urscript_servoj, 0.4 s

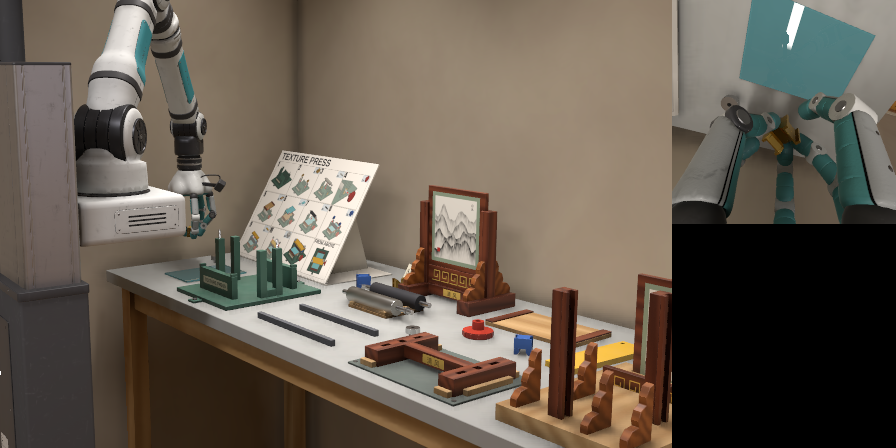R joints -47 30 113 1 36 -100, 390 359 94, 0 1 -100, -84 54 0, 18, tips 0 -20 147, 35 -11 146, 8 13 145, -8 13 145, -35 -11 146. Torso joints 693. Base. Camera -562 -1677 494, 55 82 -17, 83 -56 0
servoj([-0.8229, 0.5180, 1.9800, 0.0098, 0.6313, -1.7522])
rq_move(225)
set_thumb([0.000, -0.020, 0.147])
set_index([0.035, -0.011, 0.146])
set_middle([0.008, 0.013, 0.145])
set_ring([-0.008, 0.013, 0.145])
set_little([-0.035, -0.011, 0.146])
set_torso([0.693])
set_base([0.000, 0.000, 0.0000])

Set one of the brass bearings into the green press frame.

servoj([-0.6810, 0.2447, 2.1713, 0.0181, 0.6941, -1.6562])
rq_move(250)
set_thumb([0.000, -0.004, 0.138])
set_index([0.049, -0.015, 0.146])
set_middle([0.007, 0.003, 0.140])
set_ring([-0.007, 0.001, 0.140])
set_little([-0.049, -0.015, 0.146])
set_base([0.000, 0.000, 0.0001])
